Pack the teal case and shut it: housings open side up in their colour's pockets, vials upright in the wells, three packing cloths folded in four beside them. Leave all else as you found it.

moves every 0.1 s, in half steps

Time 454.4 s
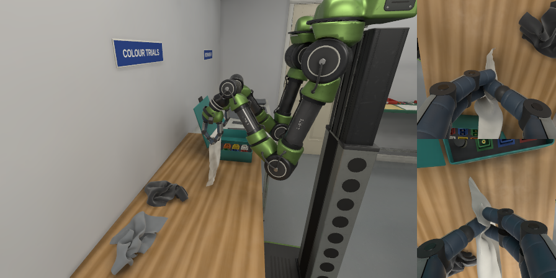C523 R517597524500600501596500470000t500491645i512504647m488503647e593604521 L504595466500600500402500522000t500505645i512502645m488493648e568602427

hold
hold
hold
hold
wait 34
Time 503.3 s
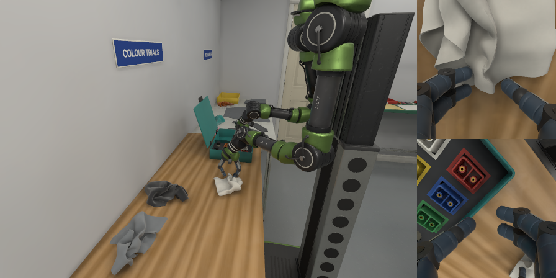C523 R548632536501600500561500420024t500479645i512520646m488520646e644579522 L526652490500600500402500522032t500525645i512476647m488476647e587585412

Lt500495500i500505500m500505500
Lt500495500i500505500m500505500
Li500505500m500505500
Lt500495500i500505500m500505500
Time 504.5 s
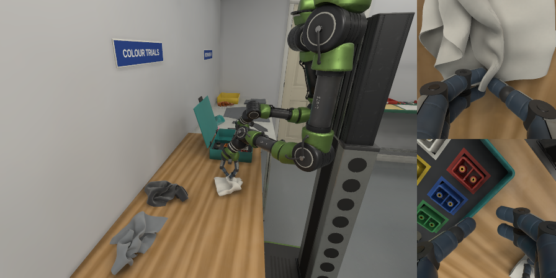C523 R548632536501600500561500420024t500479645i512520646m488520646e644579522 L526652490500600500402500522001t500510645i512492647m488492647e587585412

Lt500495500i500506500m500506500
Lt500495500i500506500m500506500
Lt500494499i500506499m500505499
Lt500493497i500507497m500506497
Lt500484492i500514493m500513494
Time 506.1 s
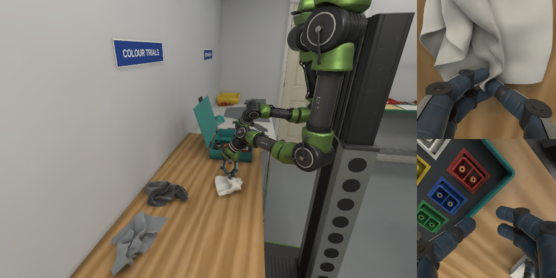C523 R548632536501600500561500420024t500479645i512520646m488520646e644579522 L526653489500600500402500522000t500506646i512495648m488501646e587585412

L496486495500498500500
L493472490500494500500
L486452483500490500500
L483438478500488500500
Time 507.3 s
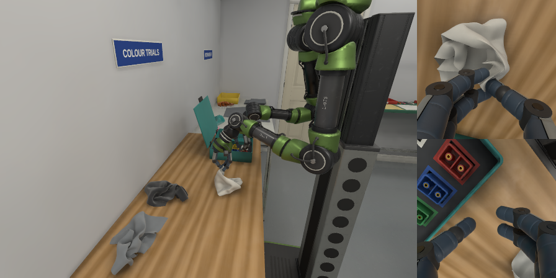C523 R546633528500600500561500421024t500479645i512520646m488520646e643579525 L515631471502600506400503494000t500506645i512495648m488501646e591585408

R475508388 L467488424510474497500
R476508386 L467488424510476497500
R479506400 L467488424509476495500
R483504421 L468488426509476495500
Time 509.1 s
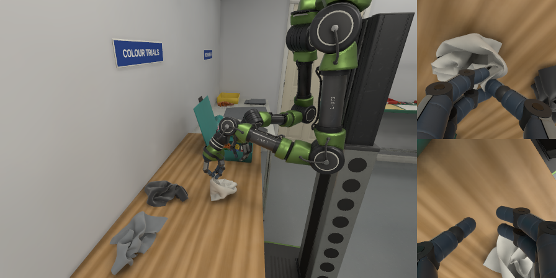C523 R541635504500600500568500426024t500479645i512520646m488520646e628583531 L505628451504598517405509471000t500505645i512495648m488501646e597584409

R498506475500462500500
R498506473500462500500
R500506473500462500500
R500506473498462501500
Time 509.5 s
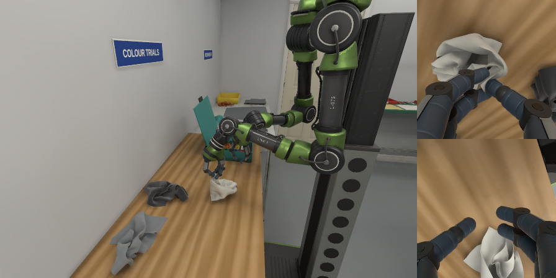C523 R540636500500600500581500441024t500479645i512520646m488520646e629583532 L505628451504598517405509471000t500505645i512495648m488501646e597584409

R500506473498460501500
R498506473498460501500
R498506473500460500500
R498506473500462500500
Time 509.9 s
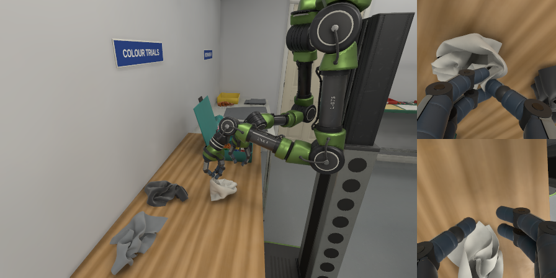C523 R539637495500600500593500464024t500479645i512520646m488520646e629583533 L505628451504598517405509471000t500505645i512495648m488501646e597584409

R499506477500468500500
R501504483498476501500
R501502489498486501500
hold
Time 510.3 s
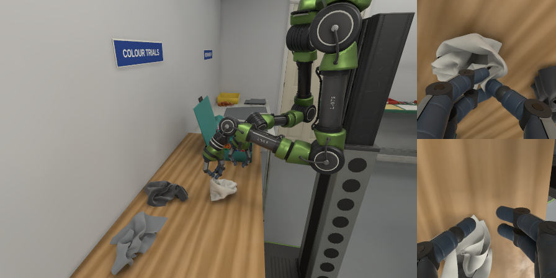C523 R539638492500600500597500477024t500479645i512520646m488520646e629583534 L505628450504598517405509471000t500505645i512495648m488501646e597584409

hold
hold
R492494509494502502500t500496500i500505500m500505500 L501488504498500501500
R482486516489504504500t500487500i500513500m500513500 L500474506494500502500
R467476529478508505500t500483500i500518500m500517500 L495454512492500502500
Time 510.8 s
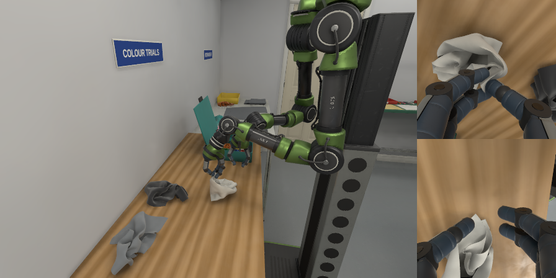C523 R538638493500600498597500477028t500477645i512522647m488522646e630582533 L505628451504599516405509471000t500505645i512495648m488501646e596585409

R457470537475510506500t500486500m500514500 L494440514489500504500
R457470537475512506500 L493430517489500504500
R465476530478510505500 L493426517486500502500
R478484517 L493426517488500502500
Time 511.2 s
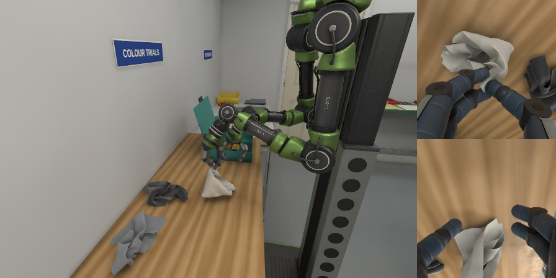C523 R531633498497599484596499472058t500462645i512537647m488537646e632583529 L504618453502599510405505470000t500505645i512495648m488501646e590585411

L493426517488500502500
L493426517488500502500
L493426517489500504500
L492426513493500504500
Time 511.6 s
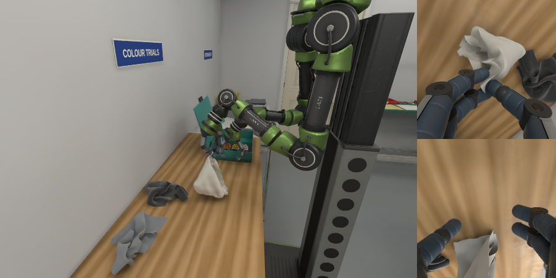C523 R529632500496598480595498470059t500461645i512538646m488538646e632583528 L502605456500600503405501470000t500505645i512495648m488501646e583585416

L493426511498500507500
L492426509502500508500
L492426509505500509500
L492426509505500509500
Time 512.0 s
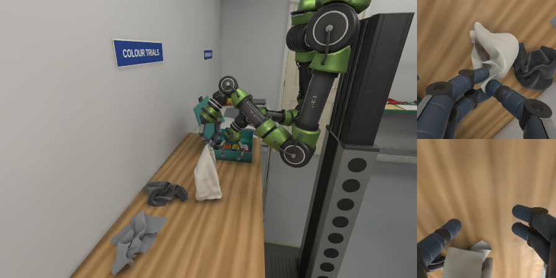C523 R529632500495598480595498470059t500461645i512538646m488538646e632583528 L500593458496600502405497470000t500505645i512495648m488501646e577585420

L492426509505500509500
L492426509505500509500
L492428507505500509500
L494438506502500508500
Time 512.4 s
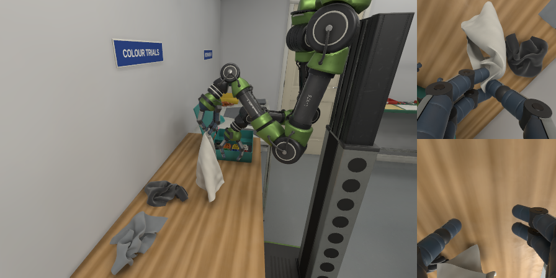C523 R529632500495598480595498470059t500461645i512538646m488538646e632583528 L498578460490599505405492470000t500505645i512495648m488501646e571584425

L495452504502500506500
L499470503
hold
hold
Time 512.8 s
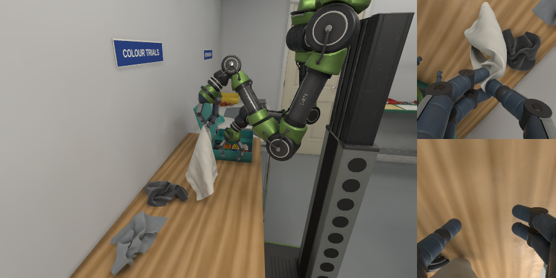C523 R529632500495598480595498470059t500461645i512538646m488538646e632583528 L497572461488599506405490470000t500505645i512495648m488501646e567583428

hold
hold
hold
hold
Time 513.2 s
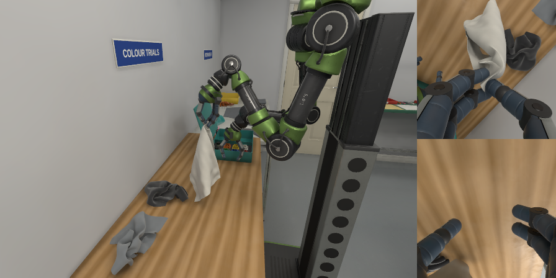C523 R529632500495598480595498470059t500461645i512538646m488538646e632583528 L497572461488599506405490470000t500505645i512495648m488501646e567583428

hold
hold
hold
hold
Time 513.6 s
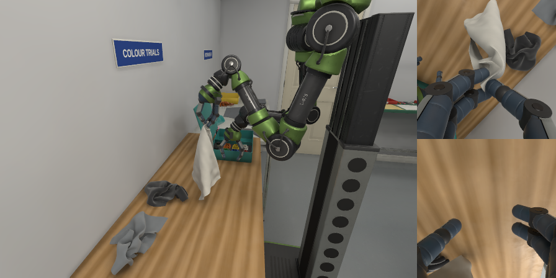C523 R529632500495598480595498470059t500461645i512538646m488538646e632583528 L497572461488599506405490470000t500505645i512495648m488501646e567583428

hold
hold
hold
hold
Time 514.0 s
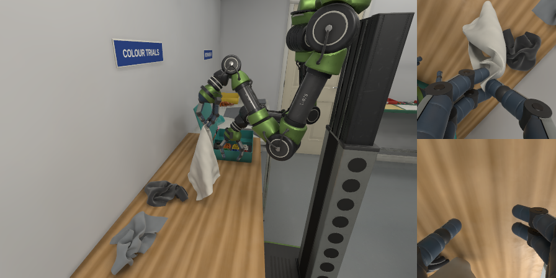C523 R529632500495598480595498470059t500461645i512538646m488538646e632583528 L497572461488599506405490470000t500505645i512495648m488501646e567583428

hold
hold
hold
hold
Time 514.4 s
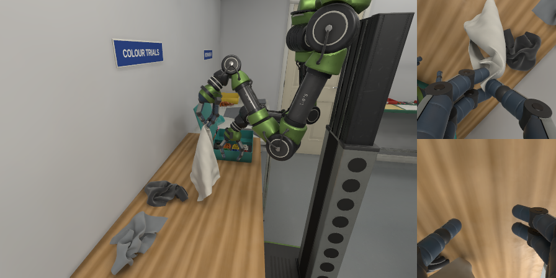C523 R529632500495598480595498470059t500461645i512538646m488538646e632583528 L497572461488599506405490470000t500505645i512495648m488501646e567583428

hold
hold
hold
hold
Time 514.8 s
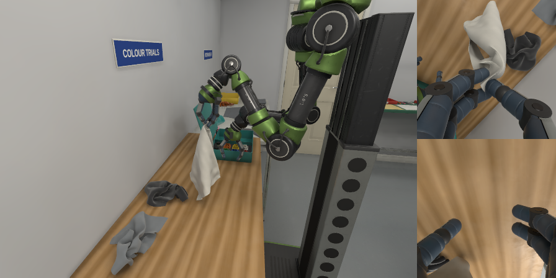C523 R529632500495598480595498470059t500461645i512538646m488538646e632583528 L497572461488599506405490470000t500505645i512495648m488501646e567583428

hold
hold
hold
hold
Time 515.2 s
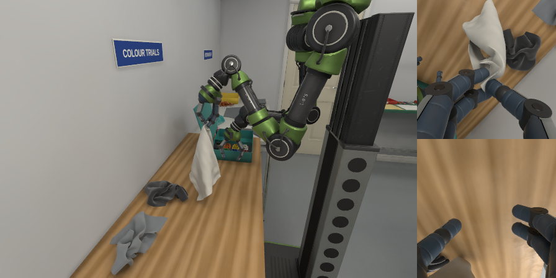C523 R529632500495598480595498470059t500461645i512538646m488538646e632583528 L497572461488599506405490470000t500505645i512495648m488501646e567583428

hold
hold
hold
hold
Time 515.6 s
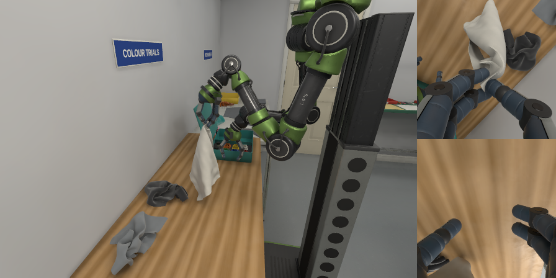C523 R529632500495598480595498470059t500461645i512538646m488538646e632583528 L497572461488599506405490470000t500505645i512495648m488501646e567583428

hold
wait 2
R507496502497506503500t500505500i500495500m500495500 L503494501
R511494503496514508500i500496500m500496500 L502488506
R521490506495524512500t500503500i500497500m500497500 L499480511
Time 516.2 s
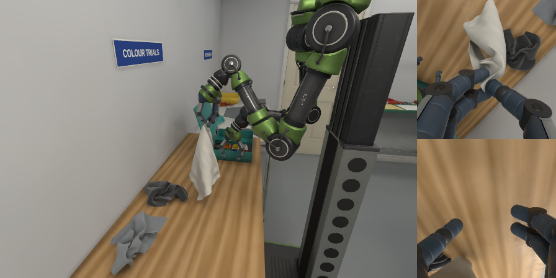C523 R530632500493598479594500467054t500464645i512535647m488535646e633582528 L497571461488599506405490470000t500505645i512495648m488501646e567582428

R525486507493530517500t500506499i500496499m500496499 L499476517
R528482508492534519500t500512497i500490498m500490498 L499480523
R528482508492536521500t500503500i500498500m500498500 L498486528
R528482508492536519500t500497501i500501501m500502501 L498492532
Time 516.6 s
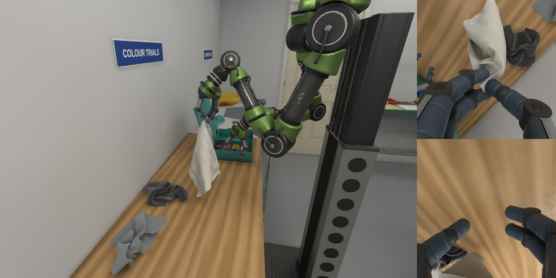C523 R533629501479595478586507450038t500473644i512529645m488528645e642579533 L497568465488599506405490470000t500505645i512495648m488501646e563581432

R527482506492536519500 L498496532
R520482504492538519500 L498498534
R511482501492538519500t500498500m500501500 L498500532
R494482494487538519500 L498500532
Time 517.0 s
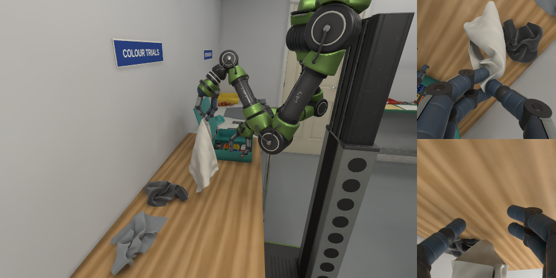C523 R536626502465592479574513434049t500467646i512532647m488533647e647576540 L496568470488599506405490470000t500505645i512495648m488501646e562580435

R481482487485536518500 L498500532
R471482482484536516500 L498500532
R469480481484536516500 L498498532
R469480481484536516500 L498498534
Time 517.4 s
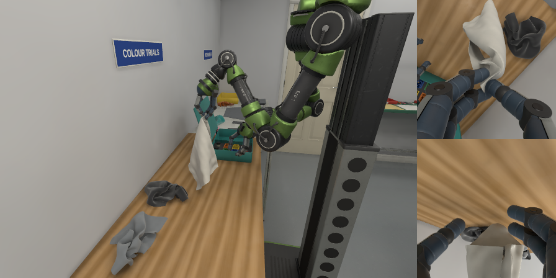C523 R532623500450585481554513417050t500466645i512532647m488533647e642577542 L495568476488599506405490470000t500505645i512495648m488501646e560579438

R471482480482536516500 L498498534
R471482480482536516500 L500500534
R468482479481536514500 L498500532
R468482479483536514500 L498498532
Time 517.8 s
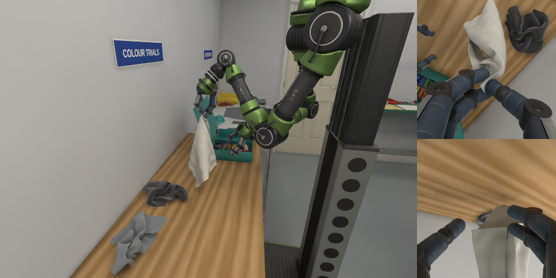C523 R526620497439577484534507406050t500466645i512532647m488533647e635580541 L495568483488599506405490470000t500505645i512495648m488501646e559577442

R469482481483534514500 L498500532
R474484483487530512500 L498500532
R481488487490522509500 L498500532
R491492490494514506500 L500498532
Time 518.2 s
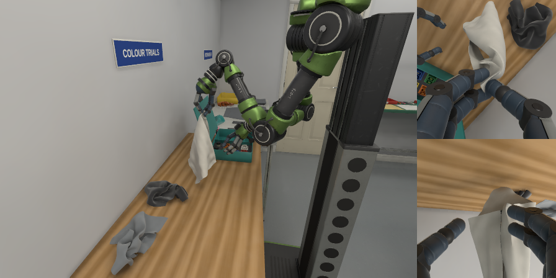C523 R521617495431572490516501401050t500466645i512532647m488533647e629582537 L494568488488599506405490470000t500505645i512495648m488501646e558576445

L500498534
L500498534
L498498532
L498500528
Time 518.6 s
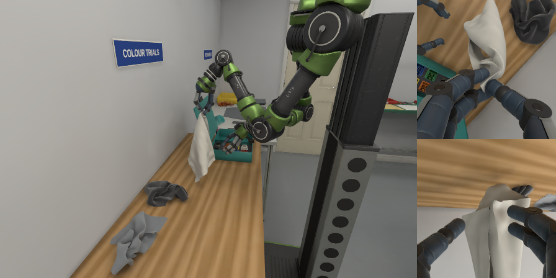C523 R520616494429570491513500401050t500466645i512532647m488533647e628582537 L493568494488599506405490470000t500505645i512495648m488501646e557574448

L498500521
hold
L501498504
hold
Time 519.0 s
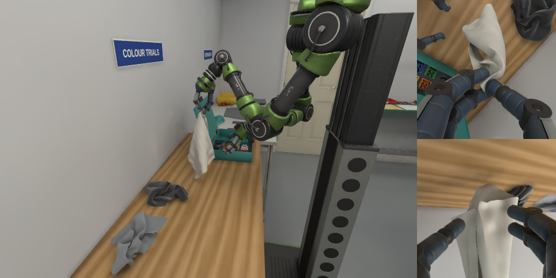C523 R520617494430570491513500401050t500466645i512532647m488533647e628582537 L493569497488599506405490470000t500505645i512495648m488501646e557573450

hold
hold
hold
hold
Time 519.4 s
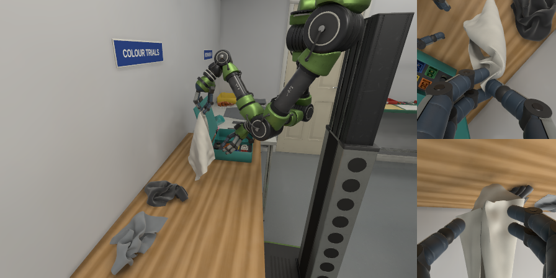C523 R520616494430570491513500401050t500466645i512532647m488533647e628582537 L493568498488599506405490470000t500505645i512495648m488501646e557573450

R501500496
hold
hold
hold
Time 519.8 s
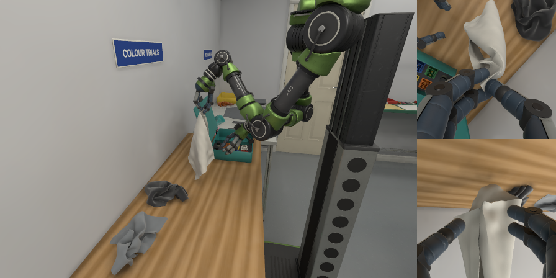C523 R520617494430570491513500401050t500466645i512532647m488533647e628582537 L493568498488599506405490470000t500505645i512495648m488501646e557573450

hold
hold
hold
hold
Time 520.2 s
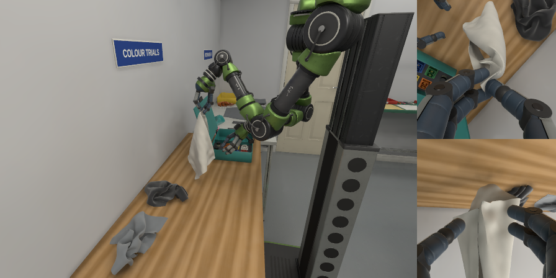C523 R520617494430570491513500401050t500466645i512532647m488533647e628582537 L493568497488599506405490470000t500505645i512495648m488501646e557573450

hold
hold
hold
hold
